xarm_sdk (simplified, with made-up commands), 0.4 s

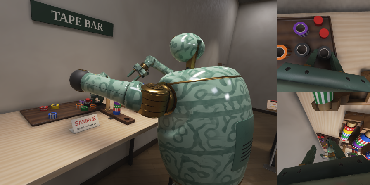R 699 -92 186, 29 67 -69, -83 -18 -53, 52. L 710 175 22, 49 -7 -87, -17 -99 -1, 40. Base. Camera -224 604 345, 74 -63 -22, -63 -77 8
right.set_servo_cartesian([699.0, -92.3, 186.4, -142.6, 30.0, -56.8])
right.set_gripper_position(402)
left.set_servo_cartesian([709.7, 175.1, 21.7, -179.2, -29.8, -10.1])
left.set_gripper_position(311)
base.move(0.0, 0.0, 0.0)

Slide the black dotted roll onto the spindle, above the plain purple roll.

right.set_servo_cartesian([698.9, -92.4, 186.4, -142.6, 30.0, -56.8])
left.set_servo_cartesian([709.1, 175.2, 41.7, -179.2, -29.9, -10.0])
left.set_gripper_position(283)
